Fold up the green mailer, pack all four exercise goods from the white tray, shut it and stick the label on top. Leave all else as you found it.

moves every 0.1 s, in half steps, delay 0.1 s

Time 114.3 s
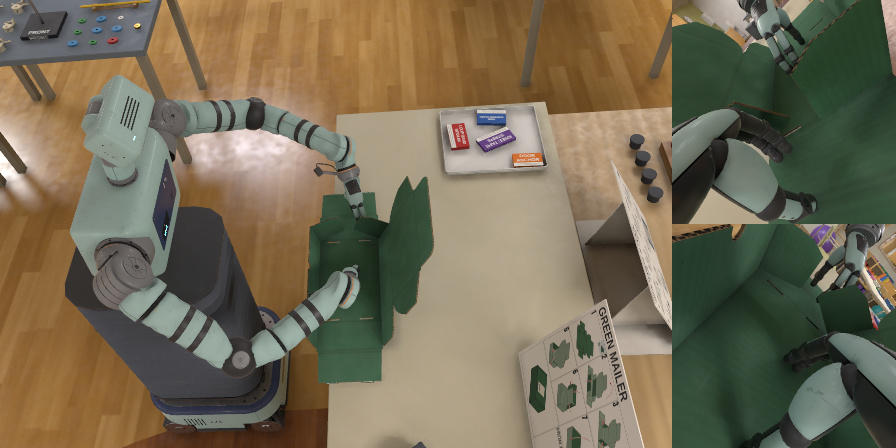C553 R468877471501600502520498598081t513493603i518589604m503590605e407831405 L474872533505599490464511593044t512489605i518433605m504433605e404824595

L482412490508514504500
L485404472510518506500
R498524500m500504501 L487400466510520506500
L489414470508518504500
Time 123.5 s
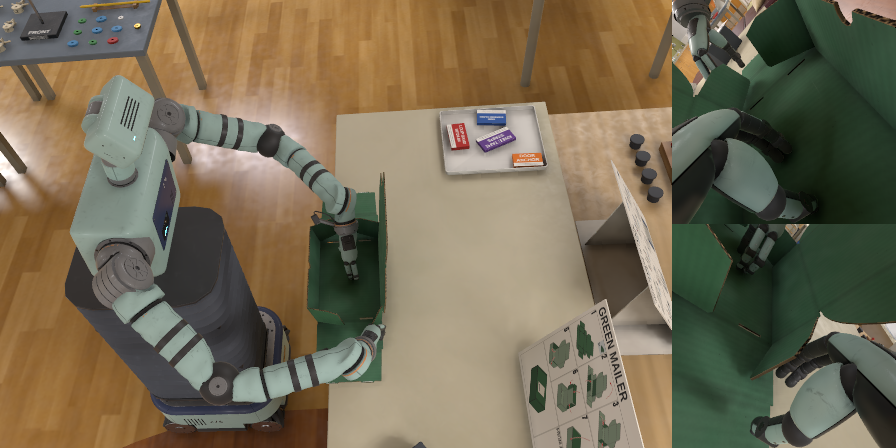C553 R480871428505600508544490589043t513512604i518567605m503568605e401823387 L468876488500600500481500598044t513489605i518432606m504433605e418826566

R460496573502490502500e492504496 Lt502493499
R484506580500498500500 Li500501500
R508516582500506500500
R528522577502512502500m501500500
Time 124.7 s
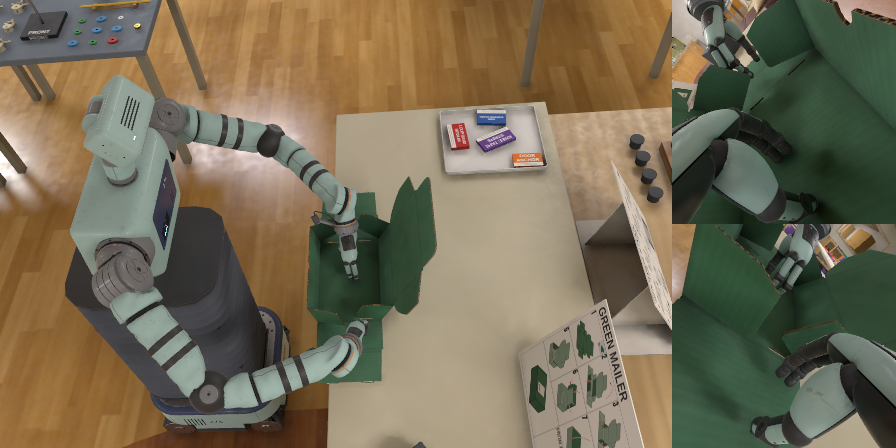C553 R471873428505599511538488592043t513512604i518567605m504567605e395824383 L468877488500600499481501598043t513489604i517433606m503433605e418826566

R432470426520494494500
R426468430522490491500
R430468436522488493500
R459480463514490496500 Li501501500m500498501
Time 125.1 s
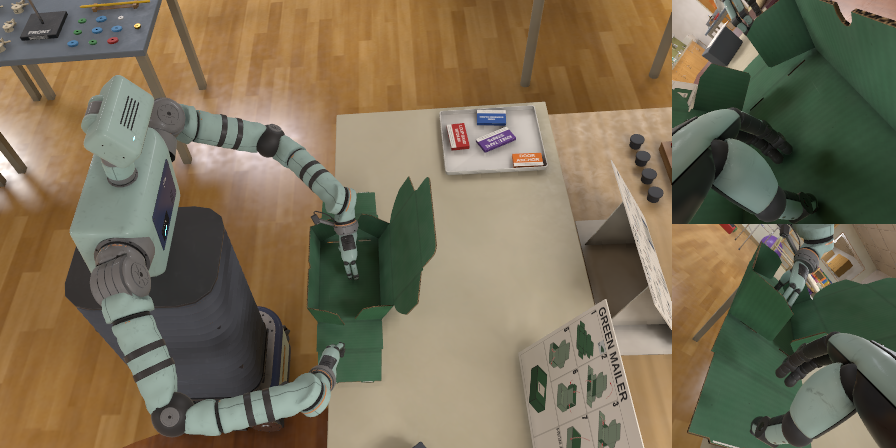C553 R456866412510596524534474590043t513512604i518567605m504567605e378822371 L468876488500600499481501598043t513489604i517433606m503433605e418826566

R488494490506496500500
hold
Lt501492500
Li500501499
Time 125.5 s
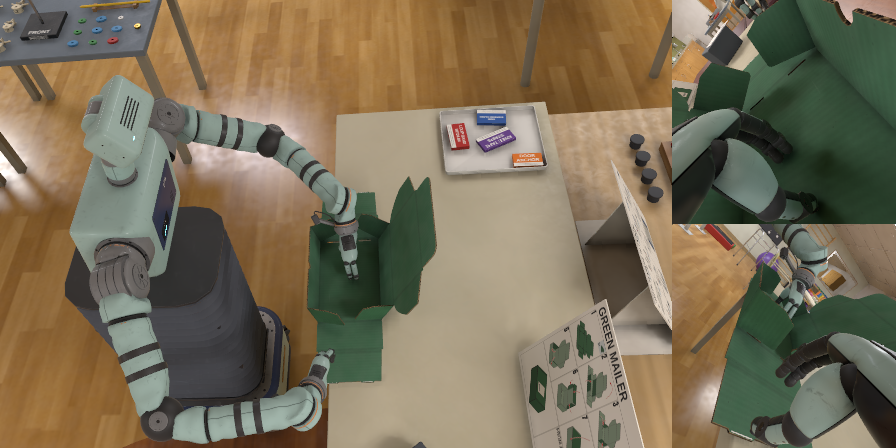C553 R453865409510595529531469590043t513512604i518567605m504567605e373822369 L468876488500600499481501598043t513489605i518433606m504433605e418826566

hold
R502498500 Lm499498501
R504500500
Li500499501
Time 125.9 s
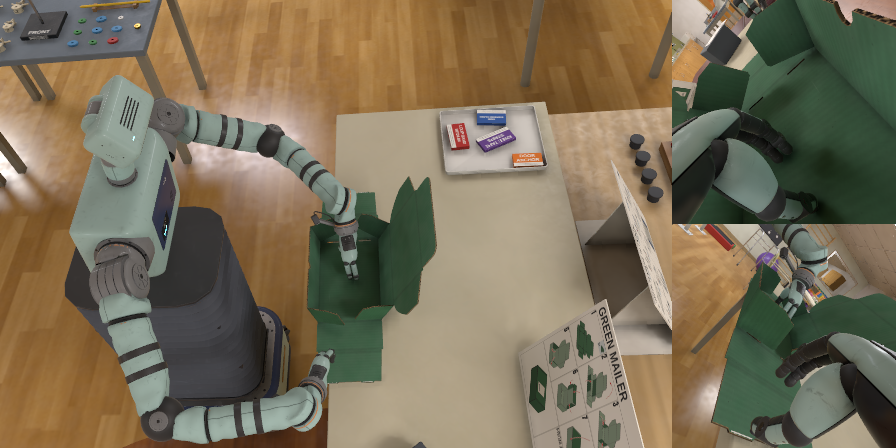C553 R453865409510595529531469590043t513512604i518567605m504567605e373822369 L468877488500600500481500598043t513488605i518434605m503433605e418826566

hold
hold
R480524494512504496500
R464548489522506491500 Lt501493499
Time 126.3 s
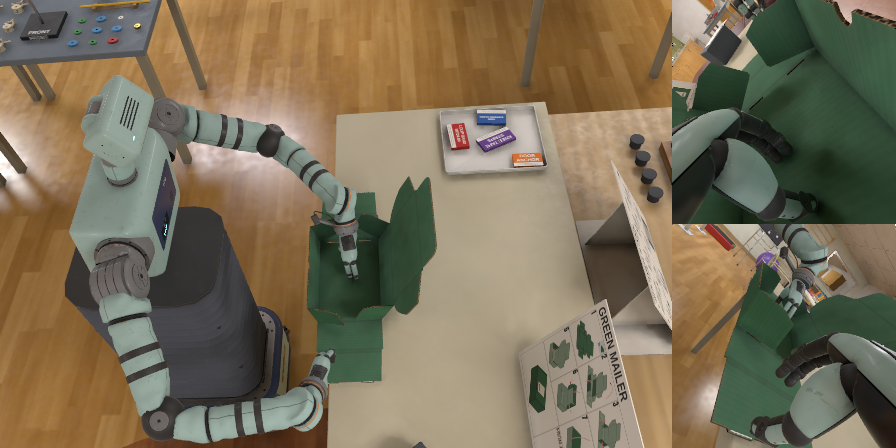C553 R452865409511595530531468589043t513512604i518567605m504567605e373822369 L468876488500600500481500598042t513488605i518434605m503432605e418826566

R474558495518506494500 L498522502500500500500i500498500
R494556508510502498500 Lm500498501
R505534524 L498522504
R509508534 L498524504t501493500
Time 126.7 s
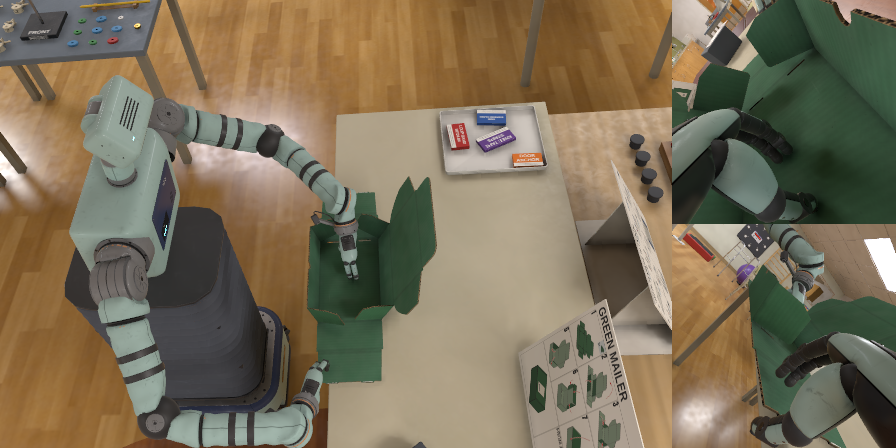C553 R448877409515590541532456584043t513512604i518567605m504567605e367831373 L468877488500600499481501598043t513488604i518434605m503433605e418826566

R509490532
R509476526496500500500 Li500498500
R510460520492498502500 Lt501494500
R514446518486494504500 Li500497500m500499502
